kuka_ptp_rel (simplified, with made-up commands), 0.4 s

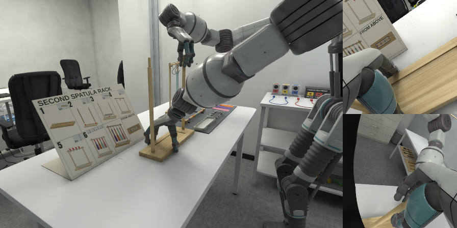R joints 83 13 -64 79 103 -94 -69, 635 127 366, 0 1 -100, -68 73 1, 29, tips 21 34 154, 34 83 155, 9 83 155. L joints 76 58 -102 93 36 -29 57, 682 329 19, 1 -1 -100, -97 23 -1, 107, tips 20 6 153, 30 -123 156, 6 -120 154. Torso joints 550. Base. Camera 420 1089 420, 27 -91 -30, -96 -28 -1

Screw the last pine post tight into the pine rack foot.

R: PTP_REL {A1 7.64, A2 -2.73, A3 -11.10, A4 -6.57, A5 9.41, A6 -5.17, A7 -19.77}
R: GRIP(29.2)
L: PTP_REL {A1 0.15, A2 0.01, A3 0.08, A4 0.15, A5 -0.06, A6 -0.22, A7 0.04}
L: GRIP(92.0)
